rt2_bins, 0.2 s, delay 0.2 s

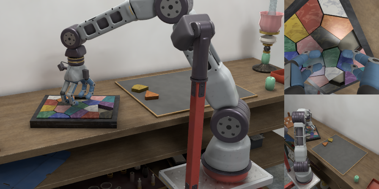R 706 409 45, 0 0 -100, 52 -86 1, 49, tips 19 -33 131, 18 32 131, -18 32 131, -18 -32 132. Camera -587 785 620, 83 -41 -38, -44 -90 1

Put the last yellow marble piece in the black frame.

0 135 102 133 128 128 141 122 128 127 129 128 128 128 128 129 129 128 128 128
